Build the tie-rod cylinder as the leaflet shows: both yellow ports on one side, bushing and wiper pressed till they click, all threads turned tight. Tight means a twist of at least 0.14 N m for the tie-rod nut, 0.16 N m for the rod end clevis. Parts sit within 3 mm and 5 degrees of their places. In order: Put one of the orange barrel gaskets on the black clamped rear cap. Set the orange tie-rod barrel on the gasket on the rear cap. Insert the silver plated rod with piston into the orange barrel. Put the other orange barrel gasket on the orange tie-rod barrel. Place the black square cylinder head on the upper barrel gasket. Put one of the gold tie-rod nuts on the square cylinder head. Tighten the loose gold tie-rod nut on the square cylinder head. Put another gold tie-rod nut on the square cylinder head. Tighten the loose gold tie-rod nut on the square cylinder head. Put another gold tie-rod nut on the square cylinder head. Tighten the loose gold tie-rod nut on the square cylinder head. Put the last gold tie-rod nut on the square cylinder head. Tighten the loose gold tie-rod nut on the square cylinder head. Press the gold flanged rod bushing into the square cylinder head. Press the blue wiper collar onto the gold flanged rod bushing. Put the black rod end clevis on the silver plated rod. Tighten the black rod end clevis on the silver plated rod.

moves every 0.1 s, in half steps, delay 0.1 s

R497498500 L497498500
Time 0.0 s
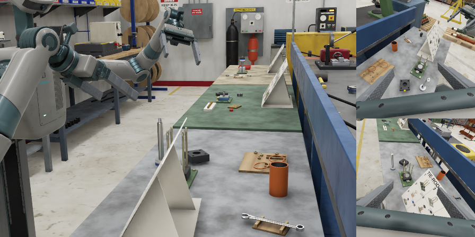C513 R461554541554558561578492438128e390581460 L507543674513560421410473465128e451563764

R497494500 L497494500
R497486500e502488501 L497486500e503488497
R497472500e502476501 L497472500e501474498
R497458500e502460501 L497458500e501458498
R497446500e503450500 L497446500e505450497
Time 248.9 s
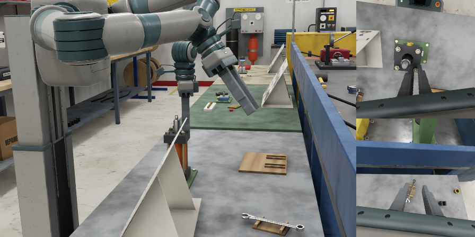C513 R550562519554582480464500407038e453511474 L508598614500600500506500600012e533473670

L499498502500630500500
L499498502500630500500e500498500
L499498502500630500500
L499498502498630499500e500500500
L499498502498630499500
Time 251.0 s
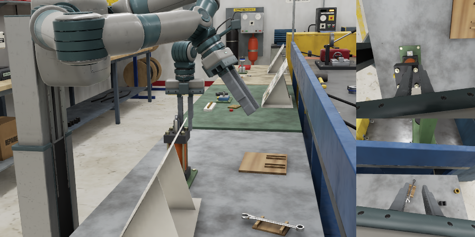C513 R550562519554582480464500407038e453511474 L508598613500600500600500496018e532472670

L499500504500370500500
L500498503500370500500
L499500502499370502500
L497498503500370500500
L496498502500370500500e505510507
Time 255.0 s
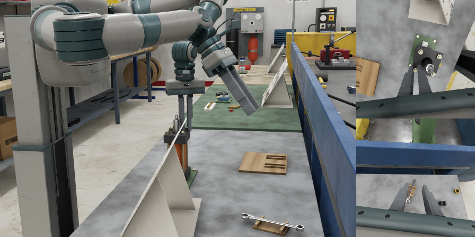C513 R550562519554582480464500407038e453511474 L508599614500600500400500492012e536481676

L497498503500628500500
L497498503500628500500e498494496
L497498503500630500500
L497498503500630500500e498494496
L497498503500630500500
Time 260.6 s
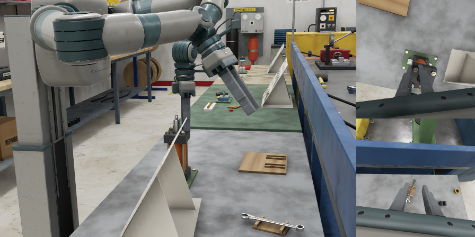C513 R550562519554582480464500407038e453511474 L508599614500600500515500401018e536483678

hold
hold
hold
L500500503498524499500
L500500503498566499500
L500500503498604499500e498494496
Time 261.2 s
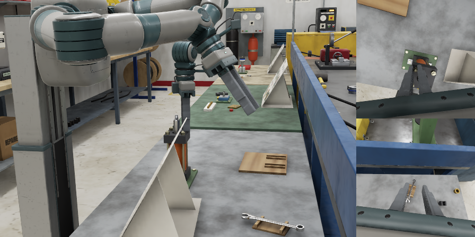C513 R550562519554582480464500407038e453511474 L508599614499600500511500401012e536483678

L500500503498622499500
L499500502498628499500
L499500502500630500500e498494493
L499500502500630500500
L499500502498630499500e497492492
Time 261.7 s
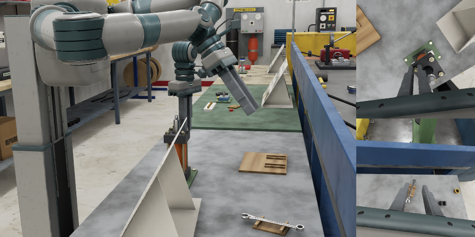C513 R550562519554582480464500407038e453511474 L508599614500600500430500429012e536482677

L499500502498630499500
L499500502498630499500
L499500502500630500500e498494496
L499500502500630500500
L499500502500630500500e498492496
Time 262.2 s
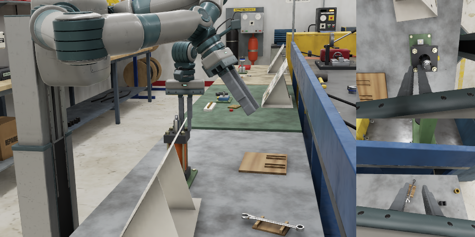C513 R550562519554582480464500407038e453511474 L508599614500600500402500522012e535480675

L499500502500628500500
L499500502500628500500e500496497
L497500503500630500500
L497500503500630500500e498492496
L497500503500630500500
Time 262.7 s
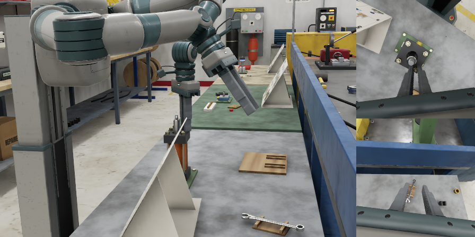C513 R550562519554582480464500407038e453511474 L508599614500600500466500594012e535479674

L497500503500630500500
L497500503500630500500e498496496
L497500503500630500500
L497500503500630500500e498496493
L497500503500628500500
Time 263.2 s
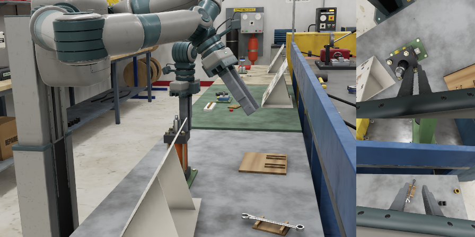C513 R550562519554582480464500407038e453511474 L508599613500600500562500579012e534477673

L497500503500628500500e500496497
L497500503500628500500
L497500503500630500500e498496496
L497500503500606500500
L497500503500564500500
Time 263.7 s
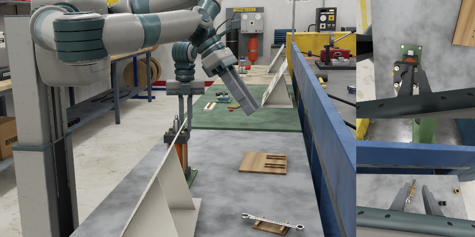C513 R550562519554582480464500407038e453511474 L508599613500600500600500491012e534476673

L497500503500528500500
hold
hold
hold
L497500503500502500510
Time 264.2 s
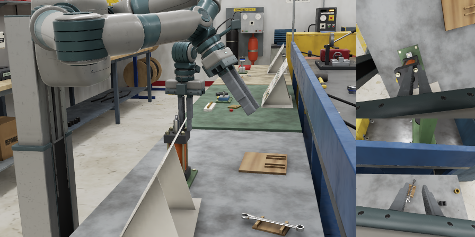C513 R550562519554582480464500407038e453511474 L508599614500600500594500465012e534476672

L497500503500502500507
hold
L499498502
hold
hold
L499486502498486499500
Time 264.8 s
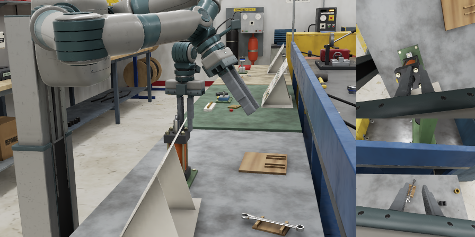C513 R550562519554582480464500407038e453511474 L508599614500600500593500464019e534476672

L497474503498470499500
L496468507500460500500
L494472510500458500500e495482509
L488482514500458500500e496484507
L484490518500458500500e499490510
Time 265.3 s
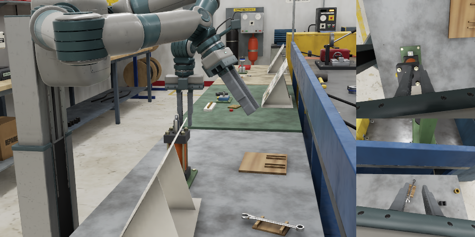C513 R550562519554582480464500407038e453511474 L507594614500600500599500487019e533473674

L482494521500458500500e501496511
L479496521500456500503e501498508
L479498519500456500500e500500503
L477498514500458500500
L477498509500458500500
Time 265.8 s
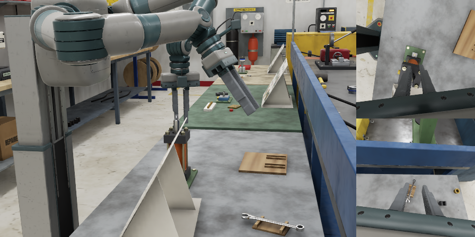C513 R550562519554582480464500407038e453511474 L503593618500600500598500521022e533471676

L475500505500458500500
L473500501499458502500e499504489
L473500495499458502500
L472502492500458500500
L472506492500460500500
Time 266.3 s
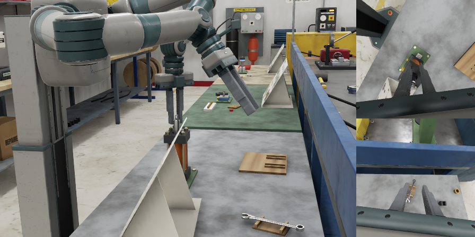C513 R550562519554582480464500407038e453511474 L498593618500600500586500551022e532471674

L480512496500470500500
L487518497500482500500
L493522499500492500500
L496524502
L497516503
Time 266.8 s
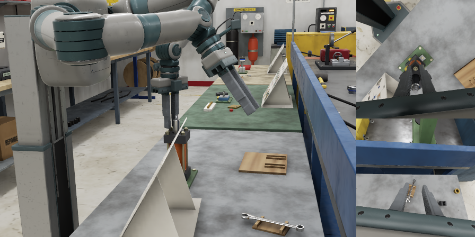C513 R550562519554582480464500407038e453511474 L495597616500600500575500566022e533475669

hold
hold
L497498503500500500478
hold
hold
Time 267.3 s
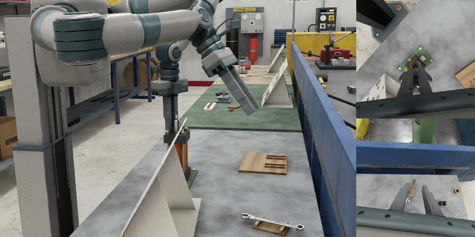C513 R550562519554582480464500407038e453511474 L495599617500600500575500566012e533477669

hold
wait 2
L499498502500524500500
L499498502500546500500e497490495
L499498502500544500500
L499498502498526499500
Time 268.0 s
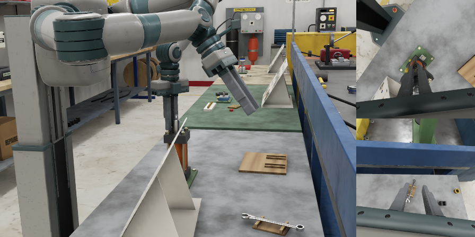C513 R550562519554582480464500407038e453511474 L495599616500600500584500554012e533476668

hold
hold
hold
L499498502500504500510
L499498502500504500508
hold
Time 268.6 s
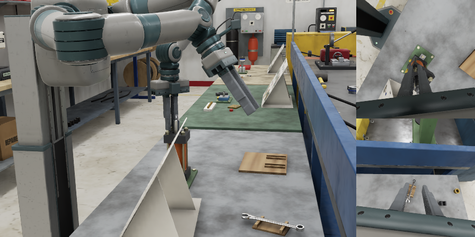C513 R550562519554582480464500407038e453511474 L495599616500600500587500549021e533476668

hold
L499486504
L499464504
L499436504e485444521
L497412503e478426529
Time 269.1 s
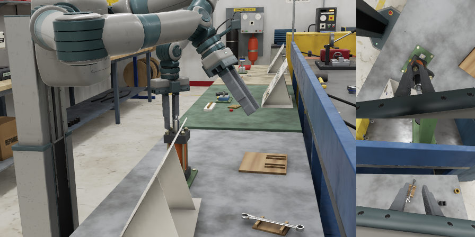C513 R550562519554582480464500407038e453511474 L495596616500600500588500547020e532474669

L497398503e474420536
L497394503e472424542
L497404503e475438542
L497422503e480452536
L497446503
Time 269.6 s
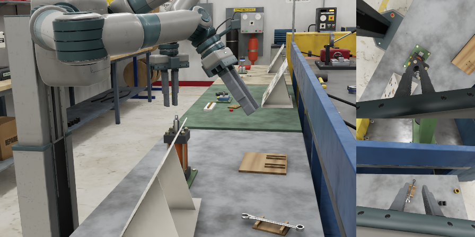C513 R550562519554582480464500407038e453511474 L495575617500600500588500547020e526456677

L497472503
hold
hold
hold
hold
L497498503 B500499499
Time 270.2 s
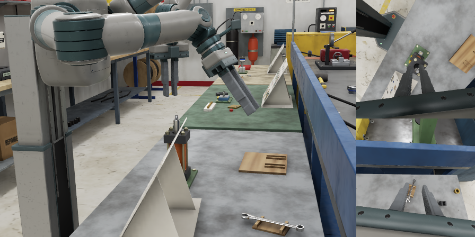C513 R550562519554582480464500407038e453511474 L495568617500600500588500547020e525452680

B496491489
B490478472
B484465457
B481460450
B483463454
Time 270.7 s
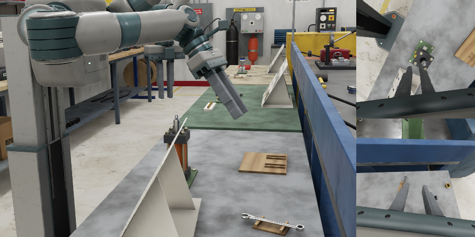C513 R536562503552582475457499410038e435511463 L489569604499600499591501541020e522452662

B488474467
hold
hold
hold
hold
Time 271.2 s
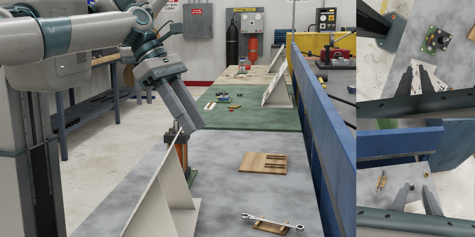C513 R513562478550582471449501414038e412511451 L476568584500600500595500531020e517452642

hold
hold
hold
hold
hold
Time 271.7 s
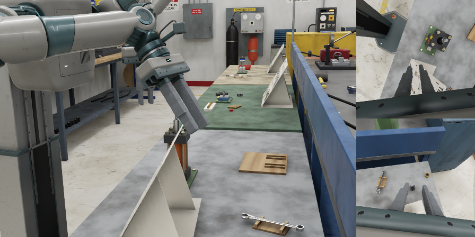C513 R513562477550582471449501414038e410511451 L476568583500600500595500531020e517452641

hold
hold
hold
R505518476500498500500 L520492520500492497500
R521540452500496500500 L549486545500480497500
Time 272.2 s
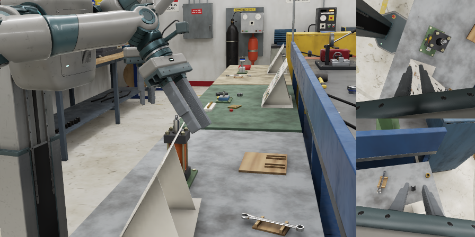C513 R515562479549582471449500414038e411511451 L477568584500600500595500532020e517452641

R534564427500490500500 L579480568498450493500e509482597
R543578413498484499509 L591480578496420489500e498470601
R544588400500480497500 L591478576493400486500e485462590
R542594396498478496516 L583480569492390485500e483466578
R542596396500478494500 L579480565490388484500e496492584
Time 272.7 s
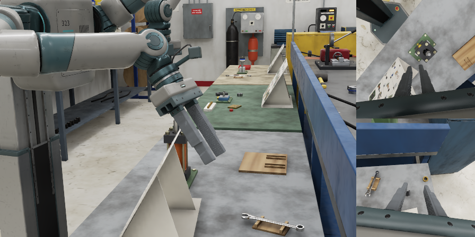C513 R522576463551582475456500410047e407516450 L493565597506600499573496568020e517447660

R541600401498478496503 L577482564487386484500e507514590
R543604405497478495500 L580482566485386484500e516534601
R543604413497478495500 L582484568481388486500e516546604
R535604422497480495500 L579484568479388485500e512548603
R529598435498484493500 L577484567476388485500e503544595
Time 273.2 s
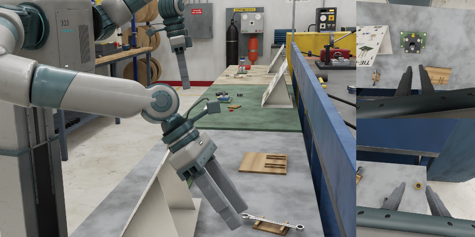C513 R532600440557581484472501404060e410524452 L511561611518598499493502600020e518450682

R519590450497488495500 L579484565473388485500e501552596
R513580466 L579484565470390482500e497548592
R509564484 L579486565468390483500e491540587
R505550497 L577486567465392483500e486540580
R500528500498500499500 L580486566461392484500e488560585
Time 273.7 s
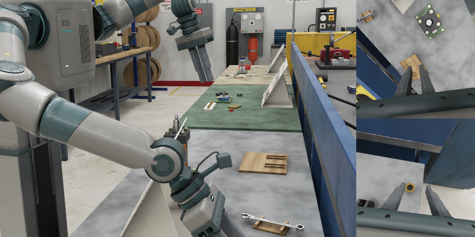C513 R537620430560579488481500402060e419535457 L529558625530595499422525557020e517460704

L579488565458392485500
L580488566458394485500
R497498503 L579490565455396485500
L579490565451396484500e475544563
L579492565448398484500e473544559
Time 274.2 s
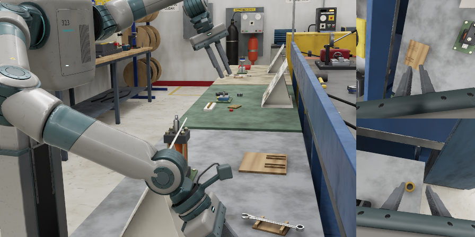C513 R537624429560579488481500402060e420537458 L547555640541591499412539472020e513472723

L579494565446400483500e474546554
L579498565445402484500e477548549
L580502566445408484500e478548544
L579508568448416487500e479546540
L570516560459438489500e483542532
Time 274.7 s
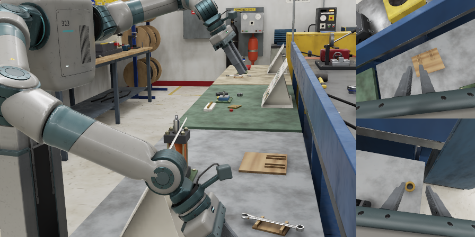C513 R537624429560579488481500402060e420537458 L566555654553585499466520408020e507482736

L558524550472458492500e489536522
L539530534485478495500e497524510
L521530521493488496500
L508520509
hold
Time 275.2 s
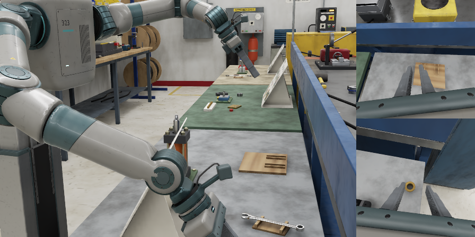C513 R537624429560579488481500402060e420537458 L578560664557582499498500400020e504490741

L499500502
hold
hold
hold
L497498500
hold
R497498500 L496498499
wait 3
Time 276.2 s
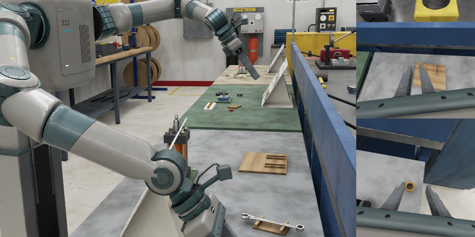C513 R537624429560579488481500402060e420537458 L578562664558582499499500400020e504490741

R515514513500492500500
R529532525500484500500
R533546526500484500500
R528546516500490500500
R519540509
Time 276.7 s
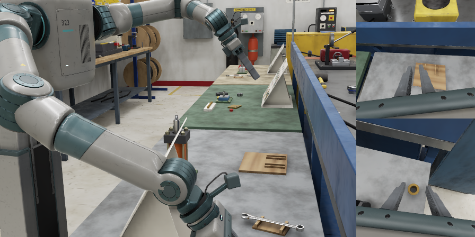C513 R541630432561579493488500401060e425541462 L578562664558582499499500400020e504490741

R510528503
R502516501
hold
hold
R499498502500500500460
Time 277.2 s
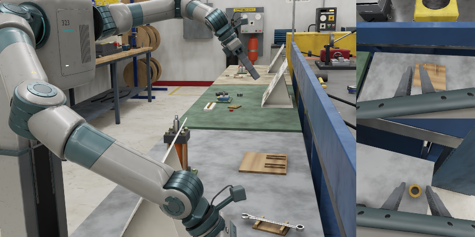C513 R543635433561579494489500401060e430546466 L578562664558582499499500400020e504490741

R499498502500500500460
R499496502500500500460
R499496502500500500490
R499496502500500500490
R499496502498500499490
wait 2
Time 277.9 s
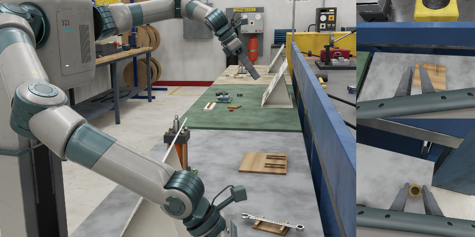C513 R544635433561579494489500401038e430546466 L578562664558582499499500400020e504490741

hold
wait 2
R497468503
R498438506
R499406523
R498394546
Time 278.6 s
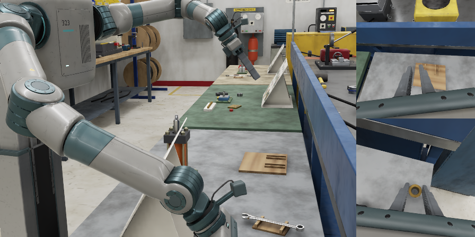C513 R544631433561579493489499401038e428543464 L578562664558582499499500400020e504490741

R501394569
R501402585 L499498502
R502412599503502500500
R501418606
R501424609502502501500
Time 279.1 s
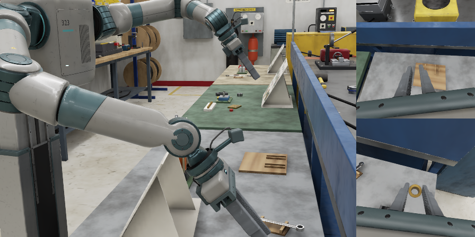C513 R545609448561579493489499401038e421530457 L578562664558582499499500400020e504490741

R498428612500502500500e510474498
R496434615500502500500e517480502
R494438617500502500500e520484504
R493442618e528486508
R490442618502502501500e535488512
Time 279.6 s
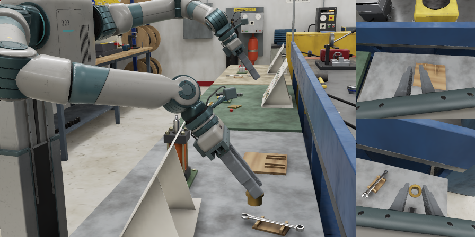C513 R544594472561579491487499401038e422524456 L578562664558582499499500400020e504491741

R488446621e536490513
R486448620500502500500e545492518
R483448620501502498500e548492521
R481450621501504498500e551494523
R478454621e559494530
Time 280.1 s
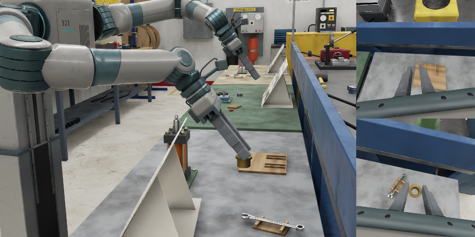C513 R542582499561579491485500401038e430522459 L578562665558582499499500400020e504490741

R475456621500502500500e565488532
R471458620
R468460620500502500500
R468460620500502500500
R465462620
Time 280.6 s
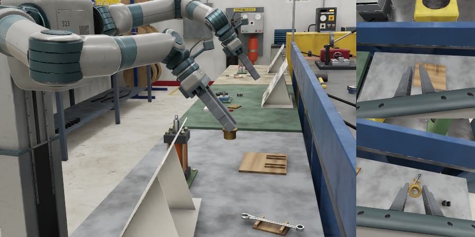C513 R536573526561578490483500401038e443520466 L578562665558582499499500400020e504491741

R462464621500502500500e584486567
R458466619500504500500
R455470620
R453472618
R451474619502502501500e582474595
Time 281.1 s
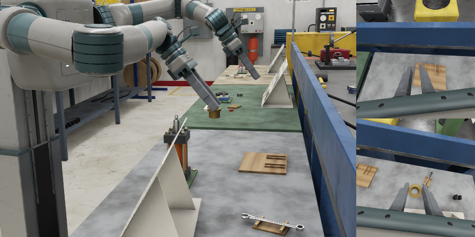C513 R528565554561578488481500402038e462518481 L578562665558582499499500400020e504490741

R449476617e582432605
R445480616500502500500e579400610 Le504500495
R440484615500502500500e570386624
R438490615500502500500e561380634
R437496612e550398638
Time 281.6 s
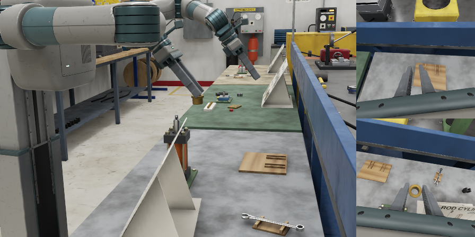C513 R517560580561578487479500402038e480503505 L578562665558582499499500400020e504490741

R437508607500502503500e539418645
R439520598e531458635
R449536578502502501500e525500609
R463548555e520532575
R477552530e513542546
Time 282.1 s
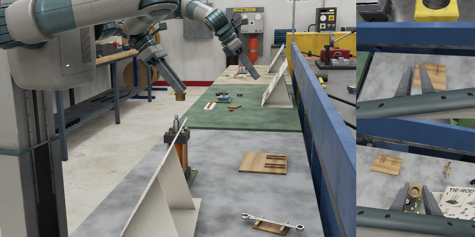C513 R504564604560579486478500403038e489487536 L578562665558582499499500400020e504490741

R490546512
R495528503
R496512499
hold
hold
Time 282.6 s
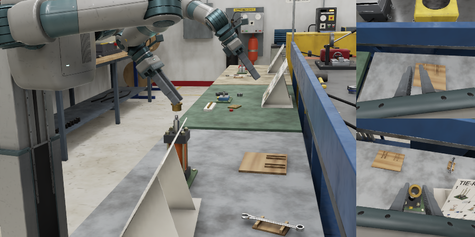C513 R502572608560579486477500403038e491494542 L578562664558582499499500400020e504490741

hold
hold
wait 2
R495498496
hold
hold
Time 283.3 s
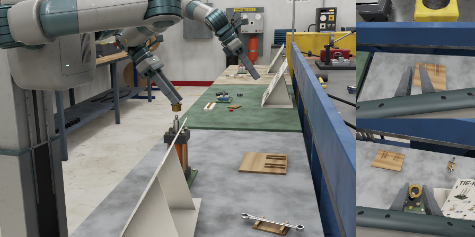C513 R502573607560579486478500403038e491494542 L578562665558582499499500400020e504490741

hold
R496514505498500499500
R496528507
R495538506
R496538502
R496536499
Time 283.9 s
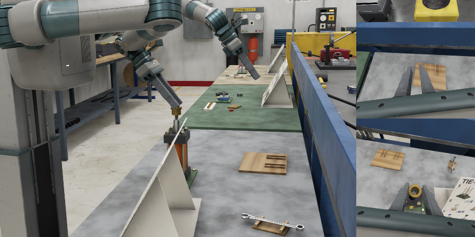C513 R501577608560579486478500403038e492498544 L578562665558582499499500400020e504490741

R496536499
R496544499e502526507
R496556499
R497552497
R497540497
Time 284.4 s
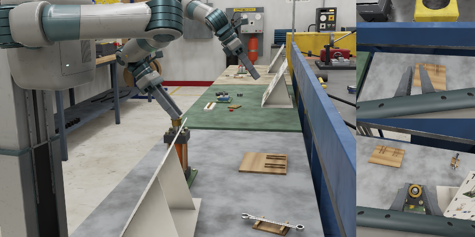C513 R501587609560578486478500403038e492505545 L578562665558582499499500400020e504490741

R497528497
R497524497
R497524497
R497524497
R497516497
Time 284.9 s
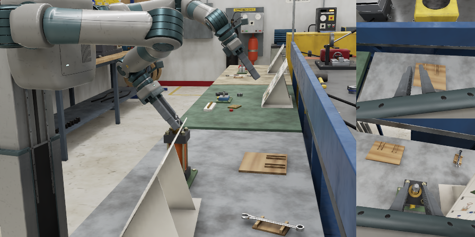C513 R501595608560579486478500403038e492511546 L578562665558582499499500400020e504490741

hold
hold
R496506499
R497510497
R497514497
R497516497
